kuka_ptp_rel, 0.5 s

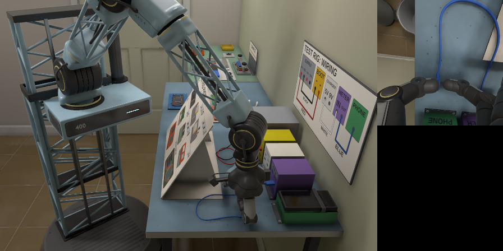R joints -2 44 19 99 -18 38 -118, 729 199 13, 3 5 -100, -85 53 0, 5, tips 0 -14 155, 30 125 157, 0 15 160, -30 124 158. Torso joints 492. Base. Camera 1170 -339 683, -70 53 -49, 60 80 1

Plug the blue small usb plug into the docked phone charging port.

PTP_REL {A1 0.84, A2 0.80, A3 0.15, A4 -1.70, A5 -0.06, A6 0.97, A7 -1.06}
GRIP(12.8)
SET_thumb({thumb_x 0.0, thumb_y 2.1, thumb_z -2.2})
